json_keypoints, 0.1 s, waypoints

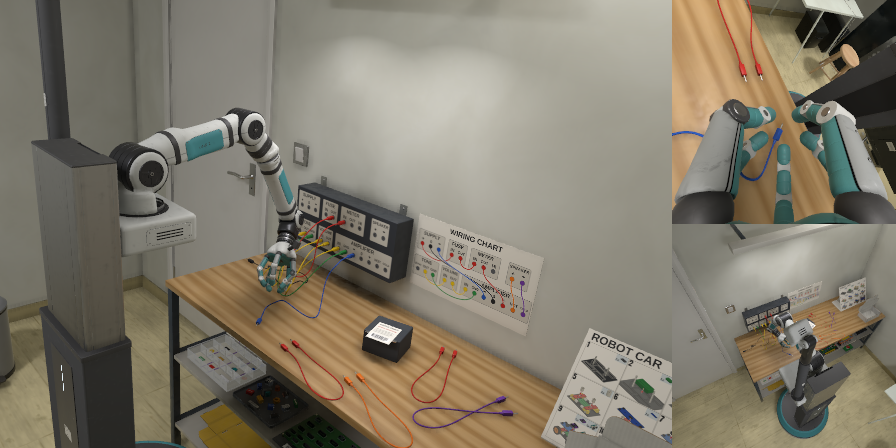R 475 -56 890, -62 -45 -64, -41 88 -23, 42, tips 0 -29 146, 28 -9 146, 17 23 147, -17 23 147, -27 -9 147. Base. Camera -532 -1284 1688, 68 65 -34, 72 -69 9
{"arm": {"points": [549.1, -1.6, 966.6, 487.5, -83.6, 896.9, 462.2, -28.5, 882.3], "thumb": [0.0, -29.4, 146.5], "index": [27.5, -9.0, 146.4], "middle": [17.2, 23.5, 146.6], "ring": [-17.3, 23.3, 146.5], "little": [-27.4, -9.0, 146.5]}, "base": [0.0, 0.0, 0.000]}

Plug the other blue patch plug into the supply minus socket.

{"arm": {"points": [524.5, 6.0, 920.9, 463.7, -76.1, 850.8, 438.2, -21.6, 836.4], "thumb": [0.0, -28.9, 146.9], "index": [27.9, -9.1, 146.6], "middle": [17.5, 23.7, 146.7], "ring": [-17.6, 23.3, 146.4], "little": [-27.7, -9.2, 146.6]}, "base": [0.0, -0.6, 0.000]}
